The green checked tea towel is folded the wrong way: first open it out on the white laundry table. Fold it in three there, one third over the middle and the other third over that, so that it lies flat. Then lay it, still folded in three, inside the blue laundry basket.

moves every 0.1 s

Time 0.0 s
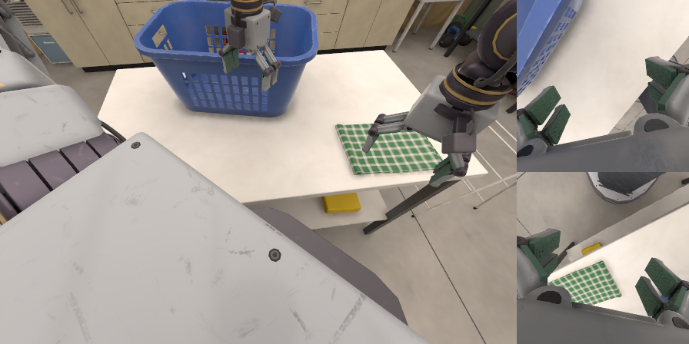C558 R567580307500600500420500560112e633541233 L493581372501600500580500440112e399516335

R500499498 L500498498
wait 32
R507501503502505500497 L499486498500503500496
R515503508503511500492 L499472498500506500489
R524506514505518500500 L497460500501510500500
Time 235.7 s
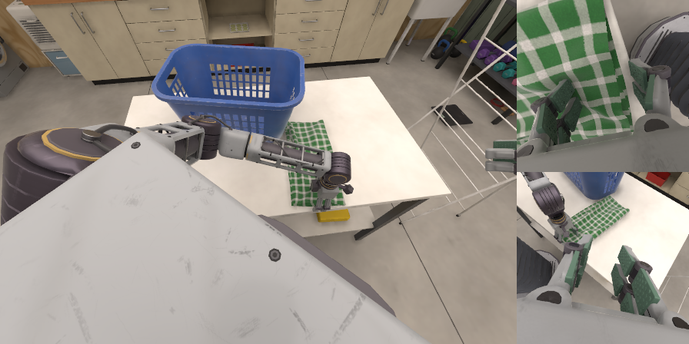C558 R633590318450567555580512558040e640564188 L557684335500600505502505400080e458605341

L499498500
hold
hold
hold
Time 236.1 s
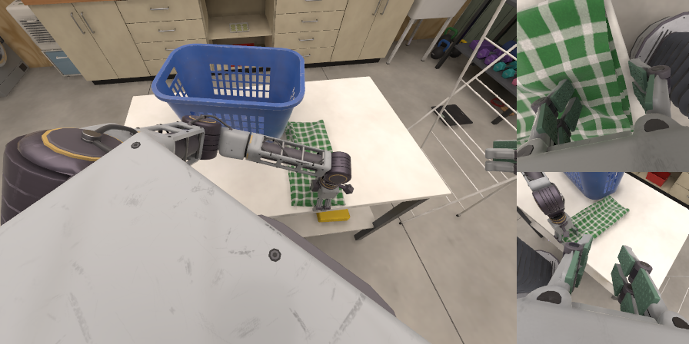C558 R633591318450567555580512558040e640564188 L557684335500600505502505400079e458605341

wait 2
L498499499
L498500500
L499502500
hold
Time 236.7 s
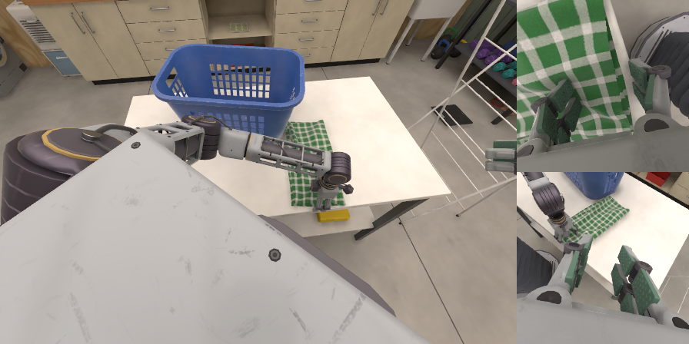C558 R633590318450567555580512558040e640564188 L557684335500600505502505400080e458605341

L499502500501500500460
L498502500501500500460
L498501501501499500460
L497503504501499500460
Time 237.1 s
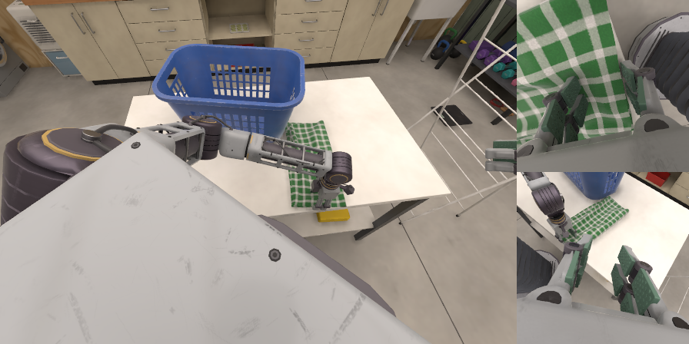C558 R633590319450567555580512558040e640564189 L557683334500600504502504400051e458605341

L496504504502499500490
L496504499500500500490
L497503498500500500490
L498503498500500500490
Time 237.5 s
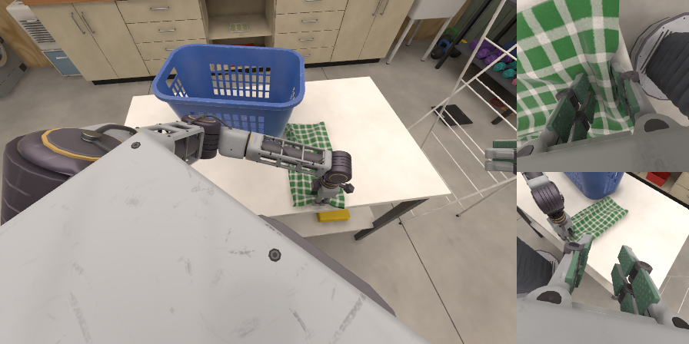C558 R633591319450567555580512558040e640564188 L557683335501600506503506400036e458605341

L498502499500500500490
L498502499499500500490
L498502500499500500490
L498503500500500500493
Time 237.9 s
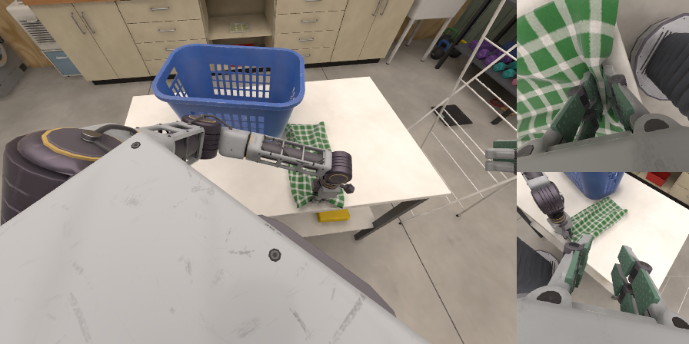C558 R633590319450567555580512558040e640564188 L557682335501600506502506400013e458605341

L497503500500500500494
L497503500500500501495
hold
hold
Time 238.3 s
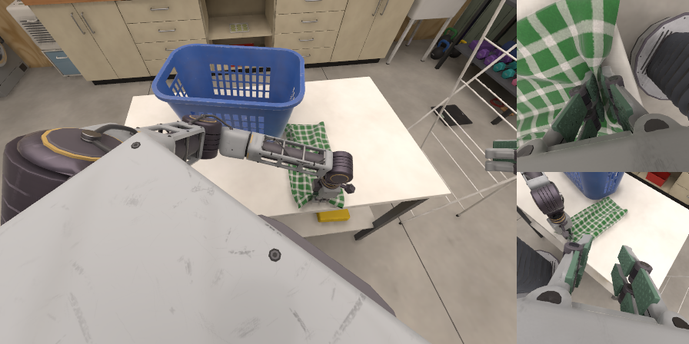C558 R633590319450567555580512558040e640564189 L558682335500600506502506400008e458605341

hold
L497491502
L496483503
L497474506
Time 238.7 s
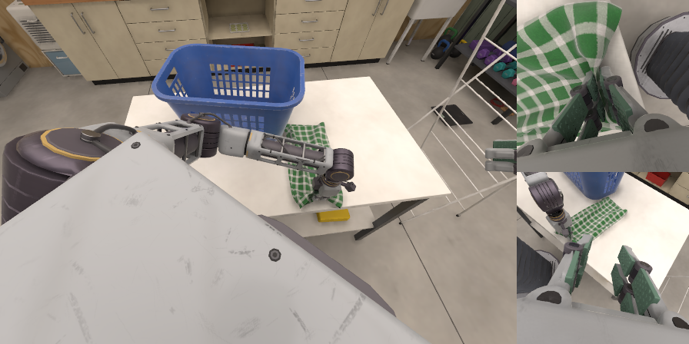C558 R633591319450567555580512558040e640564188 L557679336500600506502506400006e457604342

L498467507
L498459512
L498457515501501500500
L498455517
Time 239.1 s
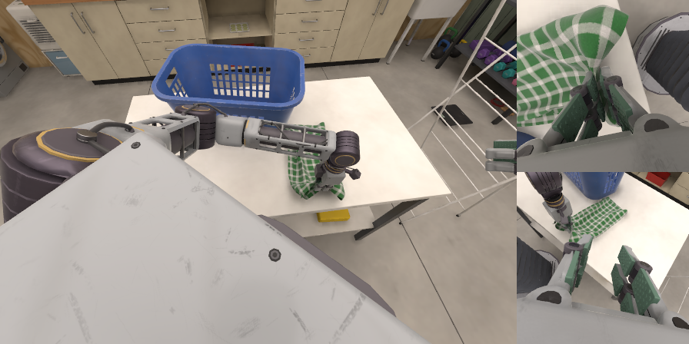C558 R633590318450567555580512558040e640564188 L556666339500600506502506400006e455599345

L498456518
L499455518501500500500e502481511
L499455518501501500500
L498454518
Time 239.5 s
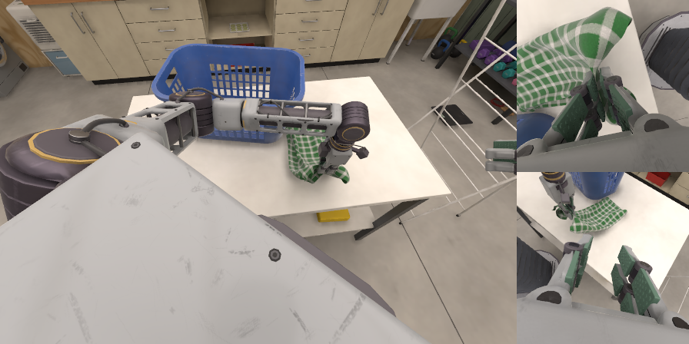C558 R633591318450567555580512558040e640564188 L556645347501600508501508400006e455592350

L498456517501501501500
L499455517
L499456517501501500500
L498461516
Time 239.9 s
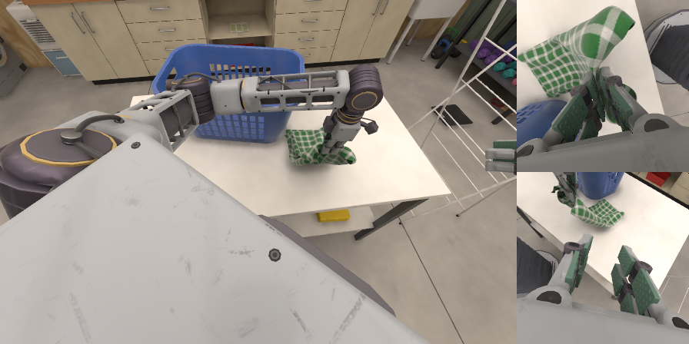C558 R633591318450567555580512558040e640564188 L556627354500600509500509400006e456585353

L498466513501500500500
L498474509501500501500
L499481507
L498490504
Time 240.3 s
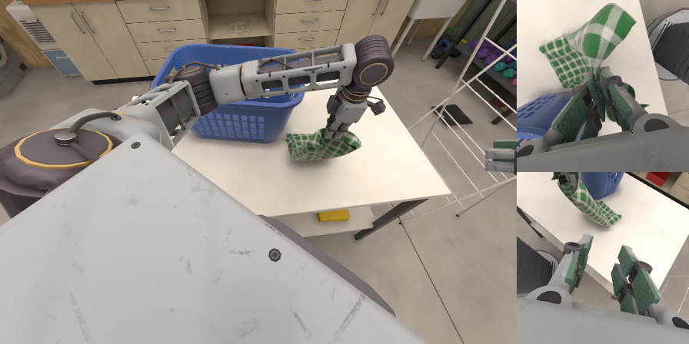C558 R633591318450567555580512558040e640564188 L556616359500600510499510400006e457580355

hold
L498498499
hold
hold
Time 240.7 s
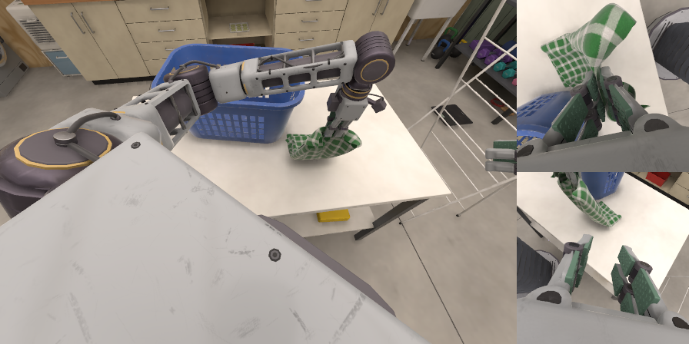C558 R633591318450567555580512558040e640564188 L556616359500600510499510400006e457580355

hold
hold
hold
hold
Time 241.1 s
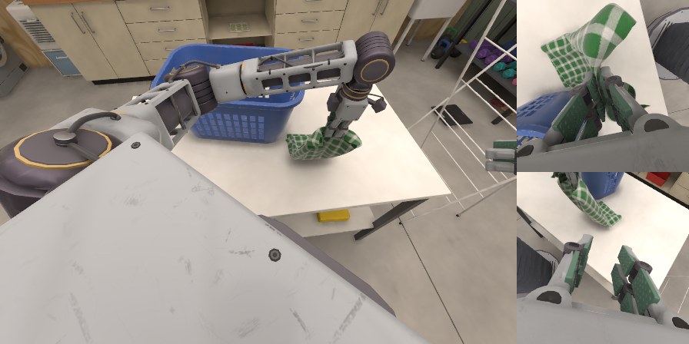C558 R633591318450567555580512558040e640564188 L556616359500600510499510400006e457580355

hold
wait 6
L498489500501501499500e501494502
L498479500501502499500e500483506
L498469500501503499500e501474508
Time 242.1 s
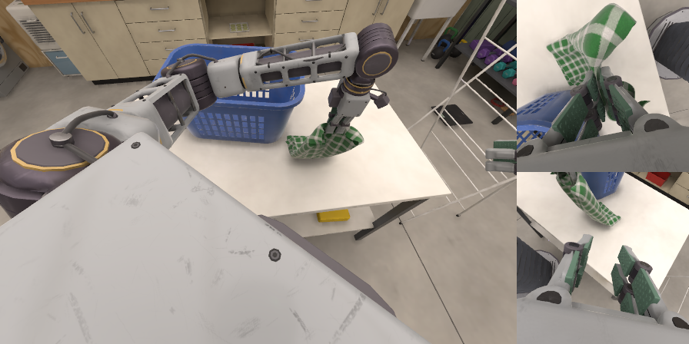C558 R633590318450567555580512558040e640564188 L555610359501599511497511401006e456577356

L497464499501504499500e501470508
L498457499501505499500e499465508
L497455499501505499500e500462507
L497453500501504499500e498459506
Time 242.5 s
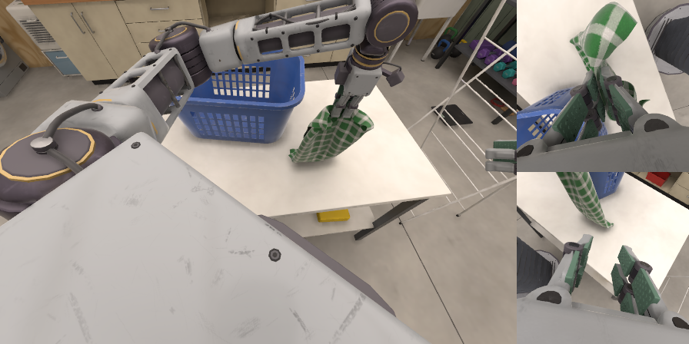C558 R633590318450567555580512558040e640564188 L555593359503599512491513401006e455563359

L497453499501504498500e500461503
Re500501505 L497453499501505499500e500463501
L497452500502505499500e501465500
L496462499501504499500e501476499
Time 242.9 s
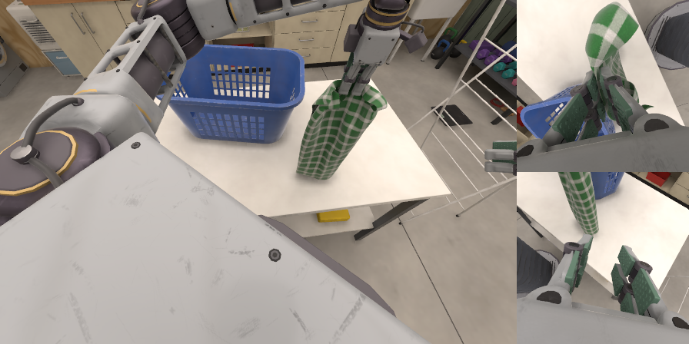C558 R633591318450567555580512558040e640564188 L554577359505599514485515402006e454547360

L498465499501503499500e501475498
L498472500501503499500e502479498
L498480500e503486498
L498488500e504494499
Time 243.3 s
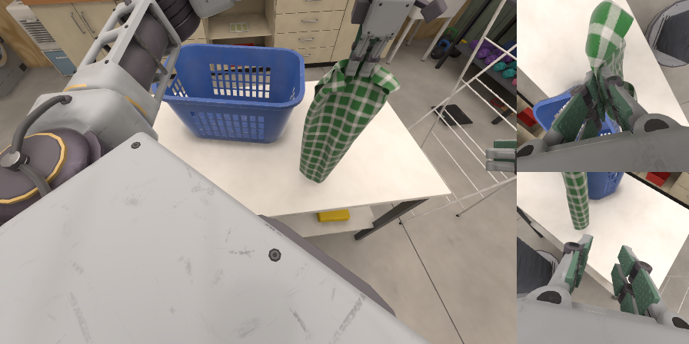C558 R633590318450567555580512558040e640564188 L554564359507599515482516403006e454538360

hold
hold
hold
hold
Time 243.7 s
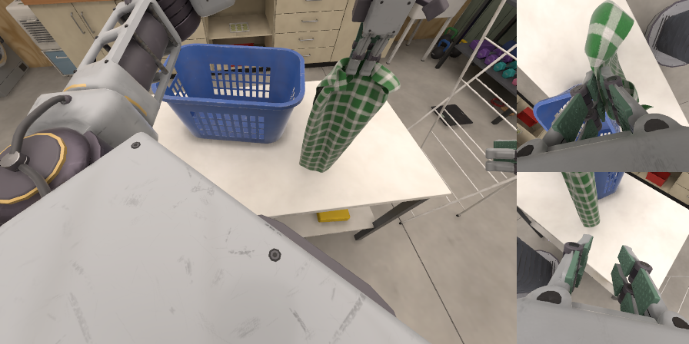C558 R633590318450567555580512558040e640564188 L554564359507599515482516403006e454538359

hold
hold
hold
L498498499
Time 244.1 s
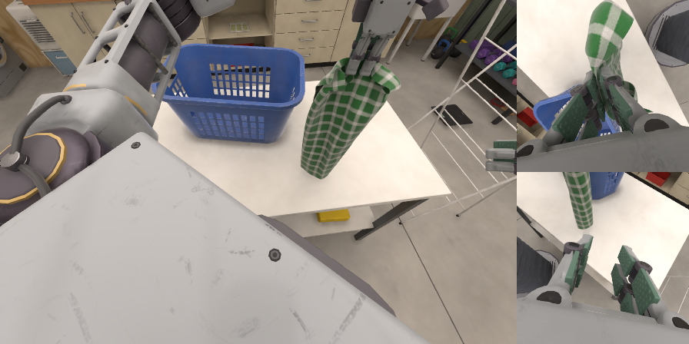C558 R633590318450567555580512558040e640564188 L554564359507599515482516403006e454538359

hold
hold
L498499499
hold
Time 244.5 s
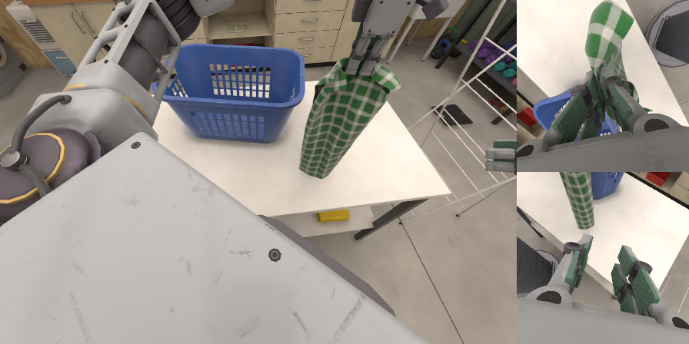C558 R633590318450567555580512558040e640564188 L554564359507599515482516403006e454538359

hold
hold
hold
hold
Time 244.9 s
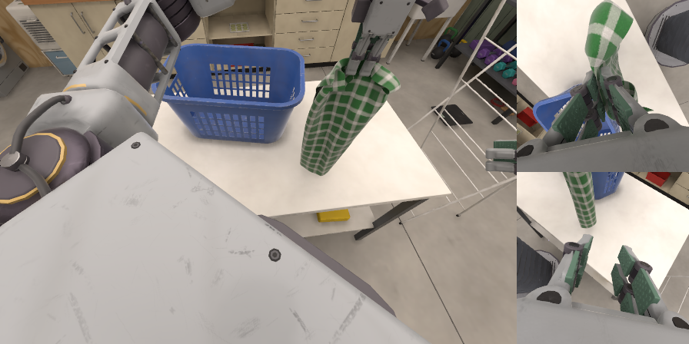C558 R633590318450567555580512558040e640564188 L554564359507599515482516403006e454538359

hold
hold
hold
hold
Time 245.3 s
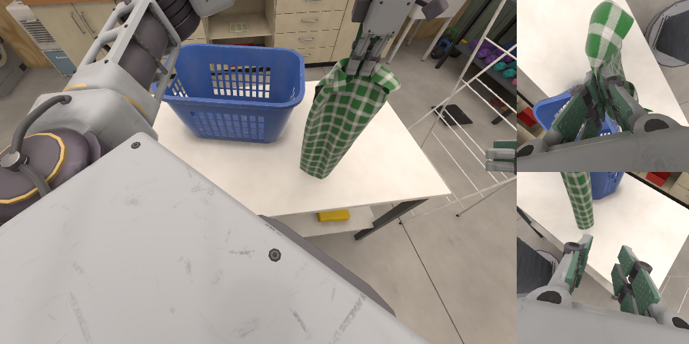C558 R633590318450567555580512558040e640564188 L554564359507599515482516403006e454538359

hold
hold
hold
hold
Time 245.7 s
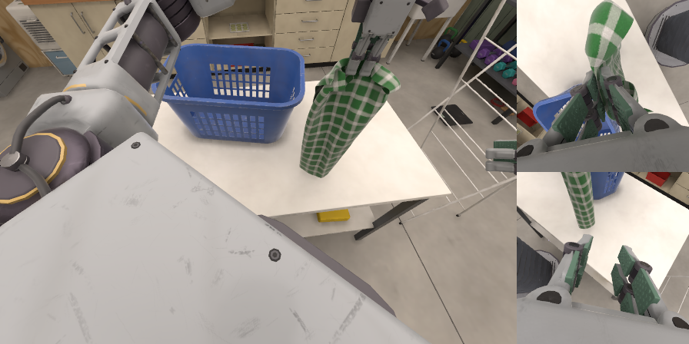C558 R633590318450567555580512558040e640564188 L554564359507599515482516403006e454538359

hold
hold
hold
hold
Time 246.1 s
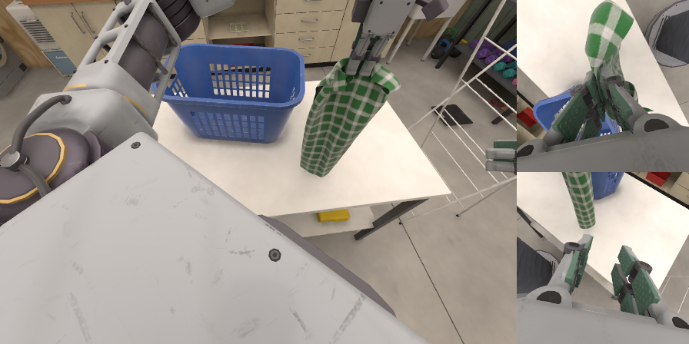C558 R633590318450567555580512558040e640564188 L554564359507599515482516403006e454538359

hold
hold
hold
hold
hold
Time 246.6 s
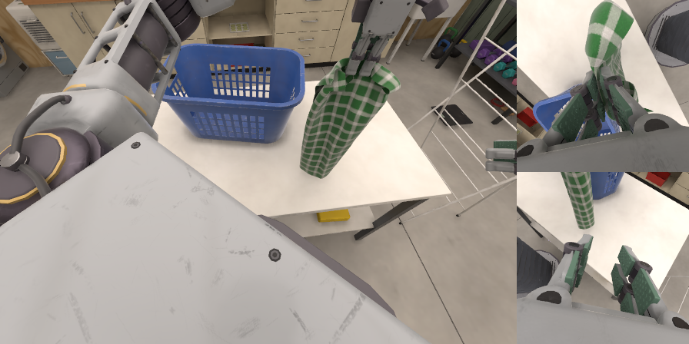C558 R633590318450567555580512558040e640564188 L554564359507599515482516403006e454538359

L497489500501504499500
L495478501502507498500e497487498
L493467501502511498500e492480497
L492460501503513497500e493478496
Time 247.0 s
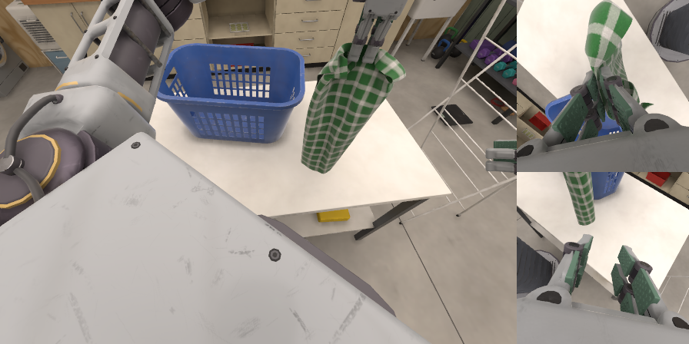C558 R633590318450567555580512558040e640564188 L552555359511598516471519406006e452533359

L491453502504515497500
L491449503505517497500
L491447503505518496500e494479494
L491447503505517496500e491474492
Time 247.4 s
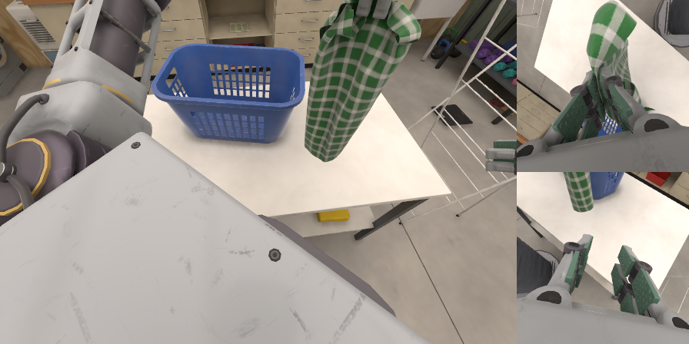C558 R633590318450567555580512558040e640564188 L549534360520596519451527417006e448525357

L490446503506517497500e494477492
L490446503507517497500e498482494
L488448505507518497500e496482493
L486450510506518498500e492479491
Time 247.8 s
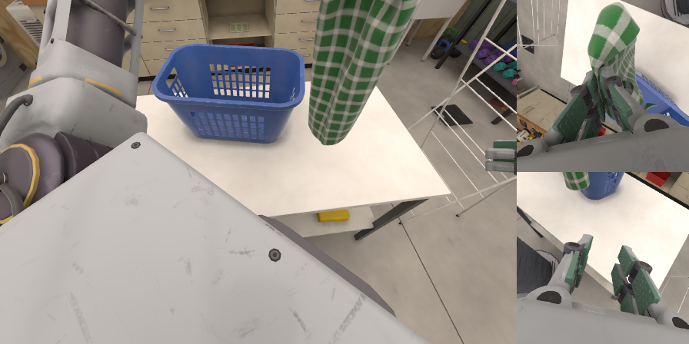C558 R633591318450567555580512558040e640564188 L545513362529593522433536435006e445516354

L480457518506518498490e489485492
L474464525505517499500
L469476532504516500500
L467486536503514501500
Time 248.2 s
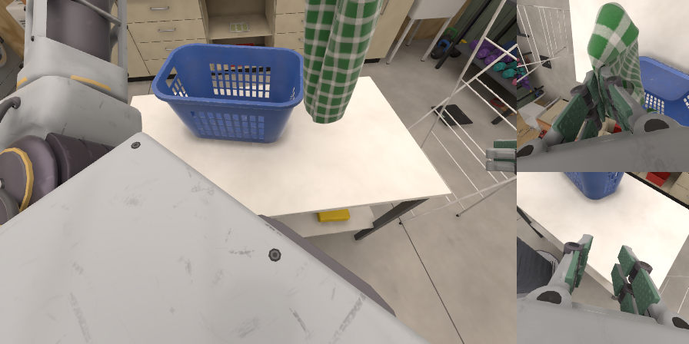C558 R633590318450567555580512558040e640564188 L535500374535592520420540455005e440513351

L467494538502512502500
L467498538501511502500e489505501
L467500538500511502500
L467499537500511502500
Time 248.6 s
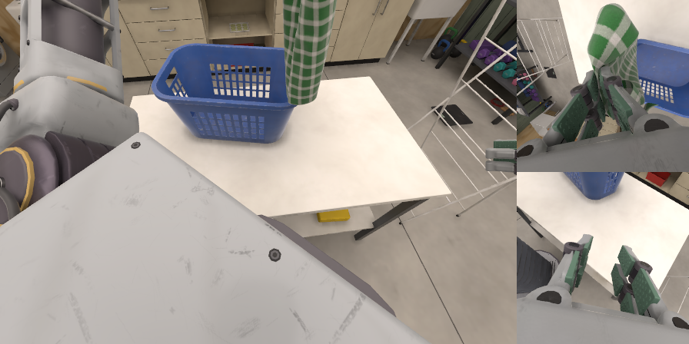C558 R633590318450567555580512558040e640564188 L523499388535592515414539467005e434515351

L467500537500511502500e495497498
L468499537501510502500e495494496
L467498537501510501500e500495498
L467499537501511501500
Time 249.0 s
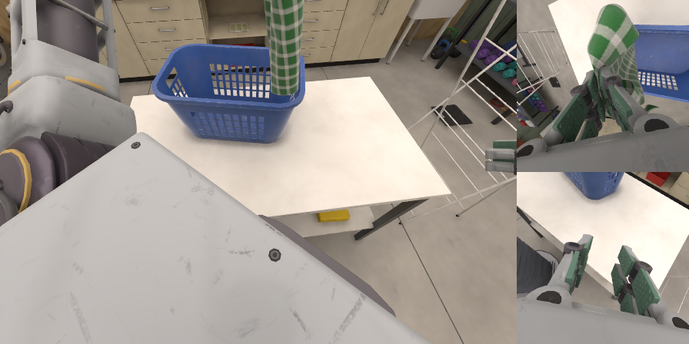C558 R633591318450567555580512558040e640564188 L508500406535593509409536482005e432515351

L468502538501511501500
L471505538501510502500
L476514537501510502500
L484524534501509502500
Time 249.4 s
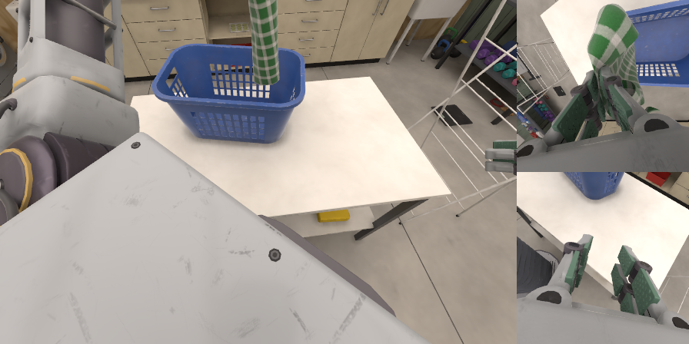C558 R633591318450567555580512558040e640564188 L496504422535594504406535496005e436514351

L494534528501506502500
L504541522501504502500e507514505
L510545516
L513545512501501501500
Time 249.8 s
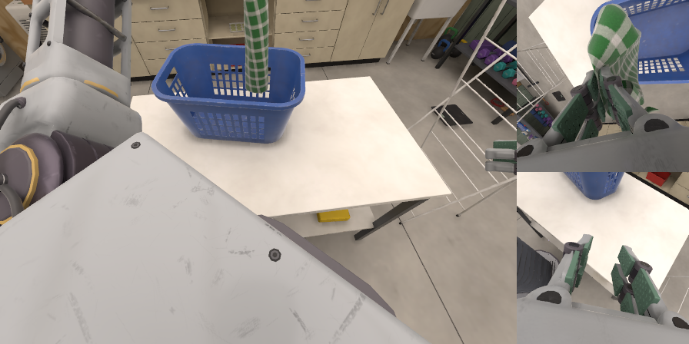C558 R633590318450567555580512558040e640564187 L497519431533594503405533501005e438519353

L514545510501501501500
L514545510501501501500
L515544510501501501500
L516542510501501501500e510514505
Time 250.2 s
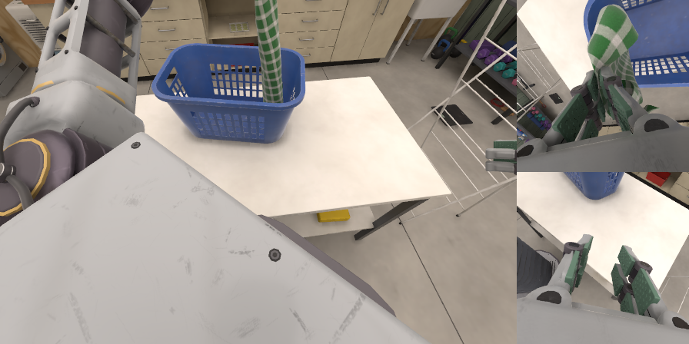C558 R633590318450567555580512558040e640564187 L503539436531595503405531502005e437528356

L518539508501501501500e512512504
L521536505e516512505
L524534502501501501500e518512504
L525530500
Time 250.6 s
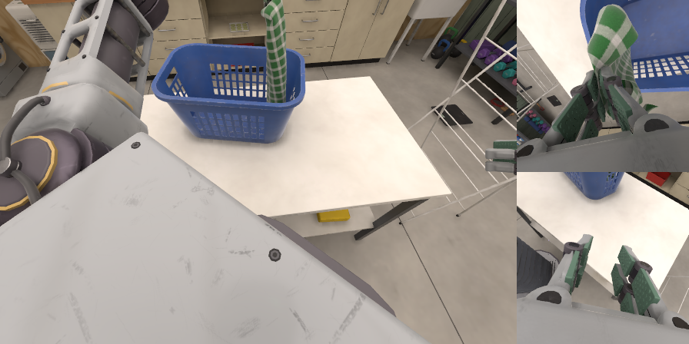C558 R633590318450567555580512558040e640564187 L513557440529596504404529503005e441533358

L527525499
L528522497
L528520496
L527519495501500501500
